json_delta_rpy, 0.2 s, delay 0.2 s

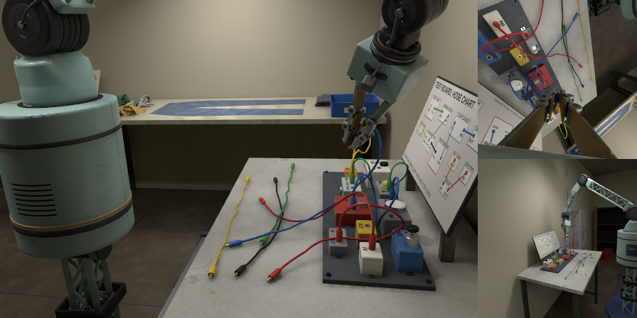R 87 -706 236, 50 23 -84, 48 74 48, 12. Base. Camera -886 -612 501, 93 18 -31, 17 -98 -5

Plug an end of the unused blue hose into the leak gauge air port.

{"arm": {"position": {"x": -19.1, "y": -26.9, "z": -3.5}, "rotation": {"roll": -5.8, "pitch": 0.4, "yaw": 5.6}, "grip": 0.00}}
